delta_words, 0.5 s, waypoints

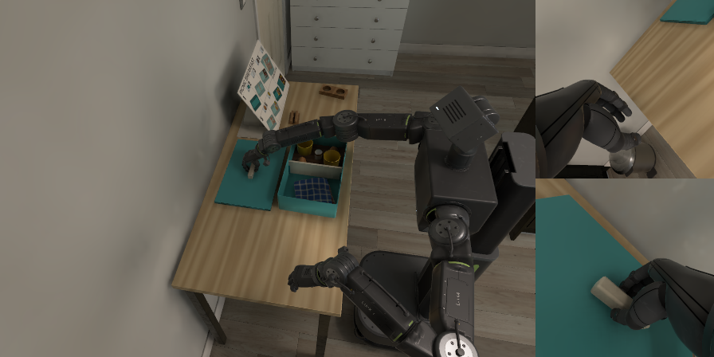R -158 1202 1035, 0 100 0, -98 0 21, 15, tips 13 25 104, 20 53 105, 5 53 105, -8 33 51, -18 33 45. L 33 1040 447, 0 100 0, 94 0 -33, 26, tips 13 -20 105, 18 -58 106, 4 -58 105, -11 -58 102, -23 -60 92. Base. Camera 1229, -6 77 63, 100 7 0

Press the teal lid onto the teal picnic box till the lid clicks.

R up 95 close 15t501516495i498489497m500493497r500501497l500501498 L away 1 close 1t500500500m500500500l500499500 B500500500
